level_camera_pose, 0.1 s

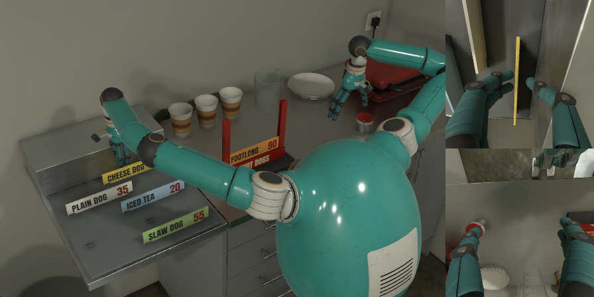R 438 1013 1585, 0 100 0, -85 0 -53, 126, tips 0 -75 146, 12 74 147, -12 74 147. L -338 1114 1427, -1 100 -2, -53 1 85, 20, tips 0 19 145, 12 -18 147, -12 -18 146. Base. Camera 1199, 0 60 80, 100 0 0
R610753646500600500415500447126t500500500i500500500m500500500 L415778607499600498447501585020t500500500i500500500m500500500 B500500500

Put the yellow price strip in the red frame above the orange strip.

L416779607499600498447501585020m500501500
